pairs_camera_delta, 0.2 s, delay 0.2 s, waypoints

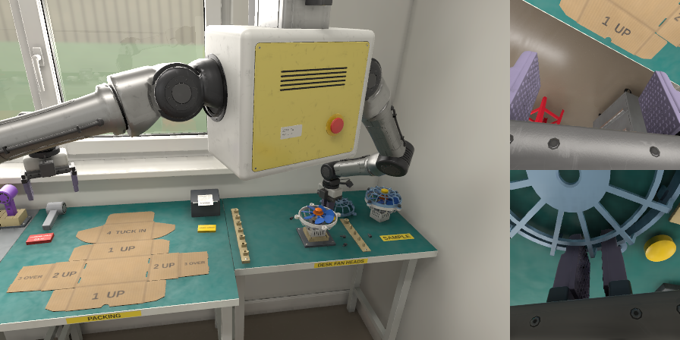R 314 159 1485, -3 91 41, 58 35 -74, 15. L -536 51 916, -3 91 41, 87 -18 46, 94. Base. Camera 1540, 3 -91 -41

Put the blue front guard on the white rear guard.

R: position x=+0 y=+0 z=+0 rotation rx=+0.1 ry=+0.2 rz=+0.1 grip=-15 | L: position x=+0 y=+0 z=+0 | base forward=+0 left=-1 turn_left=+0.0
